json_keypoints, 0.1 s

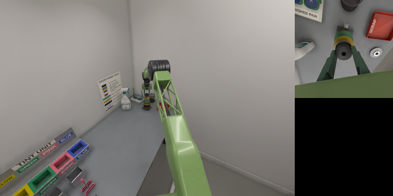R 1076 61 196, 0 0 -100, -11 -99 0, 41. Head -7 33. Camera 28 184 851, 83 -10 -55, -12 -99 0
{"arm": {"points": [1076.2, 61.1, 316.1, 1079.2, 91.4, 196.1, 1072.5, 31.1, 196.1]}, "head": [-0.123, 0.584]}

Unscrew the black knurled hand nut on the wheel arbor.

{"arm": {"points": [1076.4, 61.0, 316.0, 1080.1, 86.6, 196.0, 1071.9, 35.6, 196.0]}}
